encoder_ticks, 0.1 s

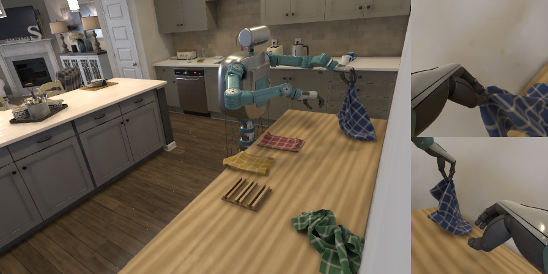R joints 65 65 -65 116 56 -32 50, 532 -185 1078, 24 48 -85, 90 22 38, 34, tips 15 22 124, 21 71 125, 4 72 125. L joints 85 25 -72 90 27 -66 55, 666 86 1143, 46 1 -89, -87 19 -45, 0, tips 15 -35 125, 21 -48 125, 4 -50 126. Torso joints 355. Base. Camera 883 -1659 1616, -56 71 -43, 81 57 -11
2790,2786,1308,3366,2686,1683,2611,34,15,22,124,21,71,125,4,72,125,3014,2338,1226,3070,2352,1294,2672,0,15,-35,125,21,-48,125,4,-50,126,355,0,0,2048

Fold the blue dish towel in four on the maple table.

2793,2787,1310,3368,2687,1680,2612,35,15,21,125,21,71,125,4,72,125,3058,2338,1228,3095,2378,1265,2662,0,17,-59,117,19,-35,119,5,-43,122,354,0,0,2048
